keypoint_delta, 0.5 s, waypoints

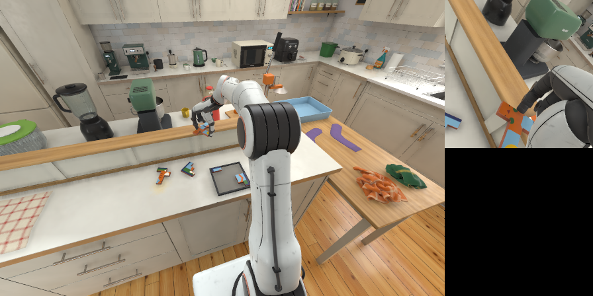R -100 517 735, -2 100 2, -78 -2 62, 51, tips 21 16 177, 22 114 178, 9 64 90, -14 60 80, -31 59 72. Base. Head -17 41. Camera 742, 0 66 75, 100 0 0

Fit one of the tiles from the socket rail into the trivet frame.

R587585442499500531498501454t502527497i502474496m500500500r500500500l501500501 B500500500 E499500
